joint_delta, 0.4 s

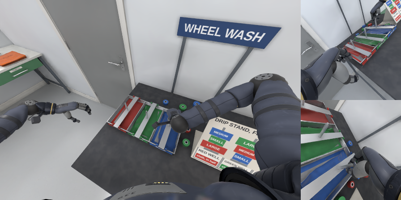R joints 85 41 -126 130 21 -84 110, 421 -180 134, 5 -16 -99, 100 -6 6, 0, tips 16 35 124, 16 56 125, 7 45 63, -10 43 56, -22 41 51. L joints 42 65 -55 75 130 -64 -69, 504 342 166, -10 -34 -93, -50 83 -25, 60, tips 15 -9 124, 21 -84 125, 4 -84 125, -13 -84 122, -27 -86 109. Torso joints 844. Base. Head -8 50. Camera 127 -11 711, 64 -9 -77, -14 -99 0

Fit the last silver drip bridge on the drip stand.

R486495500489491500507499t501512496i502488495m500500500r500500500l500500500 L500500500501500500500499t500500500i500500500m500500500r500501500l500501501 B500500500
